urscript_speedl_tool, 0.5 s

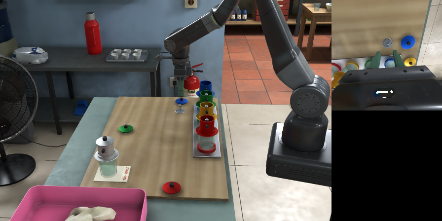R 48 639 1371, 0 100 0, 8 0 100, 36. Base. Camera 748, -1 47 88, 100 2 0

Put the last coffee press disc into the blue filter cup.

speedl(in_tool([0.006, 0.006, 0.060, 0.00, 0.00, 0.00]), a=5)
rq_move(172)
set_base([0.000, 0.000, 0.000])
